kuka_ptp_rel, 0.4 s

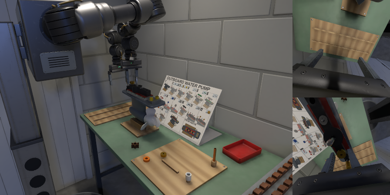R joints 101 -4 -109 99 -69 8 114, 447 21 271, 0 0 -100, -98 20 0, 39. L joints 100 33 -124 113 -60 -3 79, 469 250 212, 0 0 -100, -100 -4 0, 110. Torso joints 855. Base. Camera -77 -959 560, 50 80 -34, 84 -54 -3

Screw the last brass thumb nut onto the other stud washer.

R: PTP_REL {A1 5.43, A2 1.27, A3 2.98, A4 2.18, A5 -1.57, A6 5.08, A7 -2.27}
L: PTP_REL {A1 -0.06, A2 0.02, A3 -0.02, A4 -0.06, A5 0.04, A6 -0.03, A7 -0.08}
